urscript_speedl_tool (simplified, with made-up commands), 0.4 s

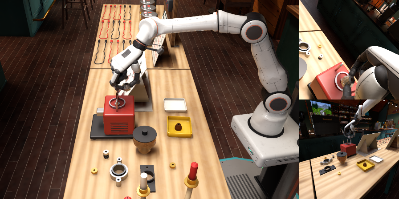R -79 763 1102, 1 100 0, -88 1 -48, 15, tips 24 40 155, 25 89 157, 9 64 89, -15 60 79, -31 59 72. Base. Camera 1780, 2 60 80, 100 -4 0

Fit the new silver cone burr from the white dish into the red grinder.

speedl(in_tool([-0.030, 0.088, 0.026, 0.00, -0.01, 0.07]), a=5)
rq_move(254)
set_thumb([0.000, 0.000, 0.000])
set_index([0.000, 0.000, 0.000])
set_middle([0.000, 0.000, 0.000])
set_ring([0.000, 0.000, 0.000])
set_little([0.000, 0.000, 0.000])
set_base([0.000, 0.000, 0.000])
